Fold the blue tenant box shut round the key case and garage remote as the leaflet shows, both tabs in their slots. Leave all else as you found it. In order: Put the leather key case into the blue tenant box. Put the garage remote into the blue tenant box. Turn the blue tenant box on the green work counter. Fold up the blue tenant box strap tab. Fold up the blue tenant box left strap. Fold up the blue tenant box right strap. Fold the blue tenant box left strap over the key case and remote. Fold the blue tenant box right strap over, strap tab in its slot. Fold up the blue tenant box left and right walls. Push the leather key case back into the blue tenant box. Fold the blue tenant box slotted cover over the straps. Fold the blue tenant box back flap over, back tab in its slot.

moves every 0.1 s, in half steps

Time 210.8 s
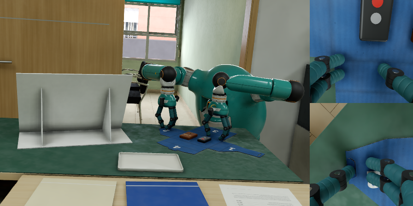C513 R518610618502600499580497440015t500482646i512514647m488514647e492558689 L569609594500600499421500561045t500532645i512470646m488469646e644557593

Lm500500502
R500502497t500502498i500504500m500505500 Li500500501
R496502501501500502500t500500498i500507500m500508500 Lm500499502
R491502508503500503500t500499499i500507500m500508500 Lt500502501
R491502515t500497499i500504500m500504500
R499502521t500497500i500501500m500501500 Li500499500
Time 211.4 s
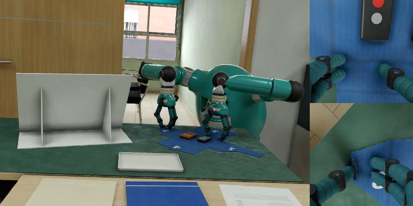C513 R516610620501600499580499440022t500482644i512521647m488522647e491558691 L569608594500600499421501561045t500532645i512470647m488470647e644557593

R510502525497500497500t500497501m500499500
R519502523495500494500m500498500 Li500499500
R518500509494500489500
R516500495493500488500m500499500 Li500499500
R514502489494500489500 Lm500498501
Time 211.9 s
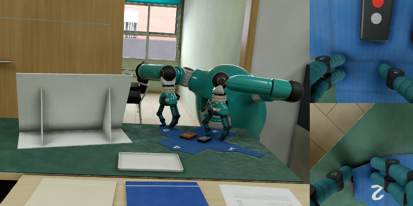C513 R521610624507600494579491440024t500478646i512520646m488520647e486559695 L569608594500600499421501561045t500532645i512470647m488470647e644557593

R513502487495500494500
R513502487496498495500
R508502491t500503499
R503496495499500496500t500504499
R503490495496500495500t500505499
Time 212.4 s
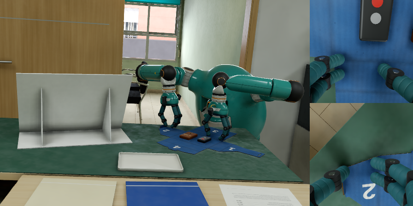C513 R523609622511599492579486441028t500475646i512520646m488520647e487560695 L569609594500600499421500561045t500531645i512469647m488469646e644557593

R506478495497500497500t500506499
R511468491t500507498 Lt500503501
R517464486501500502500t500508498e519470485
R522466482505500506500t500509498
R526476479513498515500t500510498
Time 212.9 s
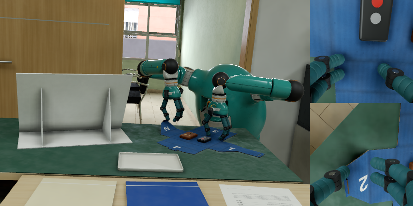C513 R525601620509599493579488440027t500476646i512520646m488520647e490554692 L569608594500600499421500561045t500531645i512469647m488469647e644557593

R529488476518498522500t500509498 Lm500499501
R534490475515500519500t500509498 Lt500504501
R534494475509500511500
R522500482504500505500t500507498 Lm500499502
hold
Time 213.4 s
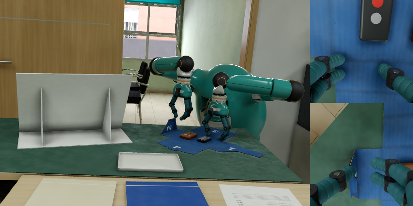C513 R532597615496600504580505440019t500484644i512520646m488520647e505550681 L569609594499600499421500561045t500531646i512470646m488469646e644557593

Rt500501499 Lm500499502
Rt500499500
R493504498499500498500t500497501
R466502497492500491500t500496501
R438502497485500481500t500496502
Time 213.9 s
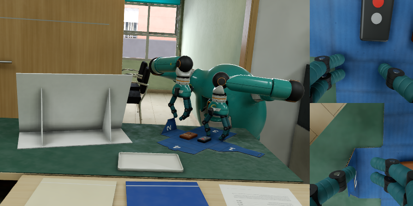C513 R530597615498600501580502440020t500483644i512520646m488520647e502550683 L570608594500600499421500561045t500532646i512469647m488470647e644557593

R433512506483500475500t500496501
R446524516480500472500t500497501 Lm500498501
R463538518479500471500
R477546513480500472500e441548561
R503540495486500480500e473532530
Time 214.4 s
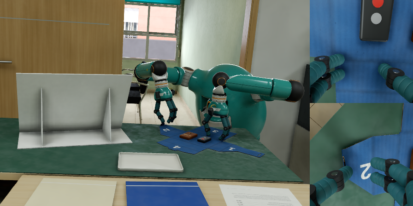C513 R518605618523596483576471443023t500480645i512520646m488520647e483561699 L569608594500600499421500561045t500532646i512469647m488470647e644557593

R524526478e504522492 Li500501500
R534514472497500497500e517508476 Li500501500
R531508475499500498500 Lt500503500
R523498481
R519492485501500502500
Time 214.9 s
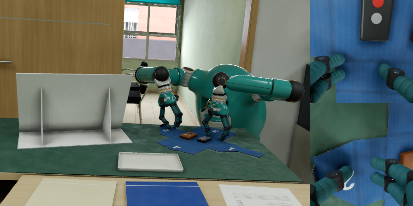C513 R525608613527594480575466444024t500479645i512520646m488520647e486564695 L569609594500600499421500561045t500532645i512469646m488470646e644557593

R516478485505500506500
R519470485510500512500
R523470481516500520500 Lm500498502
R527474476519500526500
R529480476521500529500
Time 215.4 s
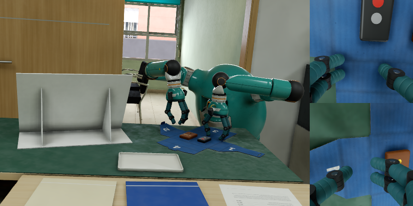C513 R531601608514599490579483441024t500479645i512520646m488520647e499556684 L569609594500600499421501561045t500532645i512469646m488470646e644557593

R529486476522500531500 Lt500502501
R529492476522500531500
R528496477520500528500 Lm500497502
R517498486511500517500
R506500495 Lt500502501
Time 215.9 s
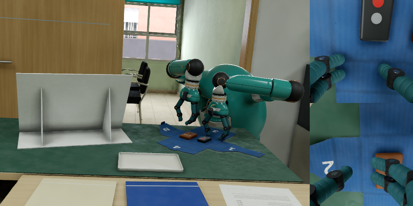C513 R537598604490599508580513441024t500479645i512520646m488520647e527551671 L570609594500600499421500561045t500532645i512470646m488470647e644557593

hold
R497502497500500500500
hold
hold
L499502498500500500500m500497501
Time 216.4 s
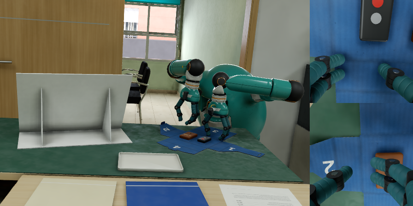C513 R537598604489599508579514441024t500479645i512520646m488520647e527551671 L569608594500600499421500561045t500531646i512470647m488469647e644557593

hold
hold
Lt500499500
R500500500 L500500500500500500500m500499500
hold
hold
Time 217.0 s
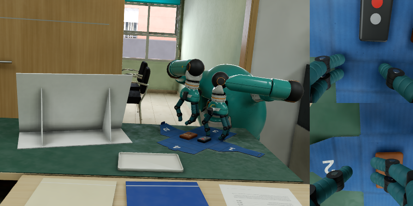C513 R537598603489599508580514441024t500479645i512520646m488520647e527551671 L569608594500600499421501561046t500532646i512470647m488468647e643557593

Lm500501499
Lt500500499i500499500
R491494505494500492500 Lt500501499i500498500m500500499
R480482514486500480500 Lm500499500
R480462516485500479500
R490444510
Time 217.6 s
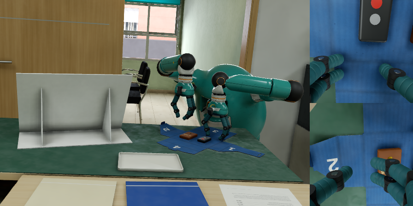C513 R534592606500600500580499440024t500479645i512520646m488520647e515549676 L569608594500600499421501561048t500533645i512468646m488468647e644557593

R515450503497500497500 L511492491501500502500
R541476503501500502500 L522478477503500503500
R558514507 L536468458503500503500
R569548508 L548462442504500505500
R560570508e501530492 L558464432505500503500
